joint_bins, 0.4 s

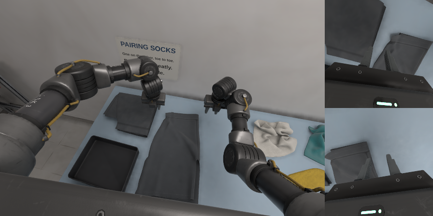R joints 34 -5 5 69 -47 -100 43, 616 -188 927, 10 0 -99, 1 -100 1, 41. L joints 71 13 -89 72 -75 -26 146, 591 115 946, 19 0 -98, 1 -100 0, 33. Torso joints 905. Base. Head 8 54. Camera 123 10 1592, 58 8 -81, 14 -99 0

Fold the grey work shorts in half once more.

155 123 109 80 148 136 131 94 132 106 128 89 130 138 115 70 128 128 128 128 128 128
